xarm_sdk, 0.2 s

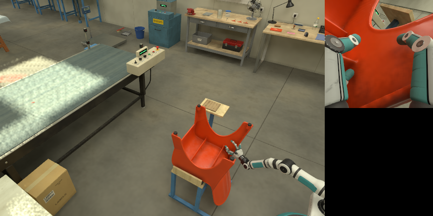R 878 -343 153, 87 -46 17, -43 -89 -16, 115, tips 0 -66 147, 62 -20 147, 38 52 147, -39 53 147, -62 -20 147. Base. Camera 610 1311 1840, 43 -65 -62, -83 -55 0
arm.set_servo_cartesian([878.1, -343.2, 152.6, -42.8, -76.5, -164.2])
arm.set_gripper_position(616)
arm.move_thumb(0.0, -65.6, 147.0)
arm.move_index(62.1, -20.3, 146.9)
arm.move_middle(38.1, 52.5, 146.9)
arm.move_ring(-38.5, 53.1, 146.8)
arm.move_little(-62.1, -20.1, 146.8)
base.move(0.0, 0.0, 0.0)

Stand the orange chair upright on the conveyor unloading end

arm.set_servo_cartesian([894.4, -352.4, 151.1, -43.2, -76.5, -163.8])
arm.set_gripper_position(619)
arm.move_thumb(0.0, -65.5, 147.0)
arm.move_index(61.9, -20.7, 146.7)
arm.move_middle(38.6, 52.9, 146.4)
arm.move_ring(-38.5, 53.4, 146.8)
arm.move_little(-62.3, -20.2, 146.4)
base.move(0.0, 0.2, 0.0)
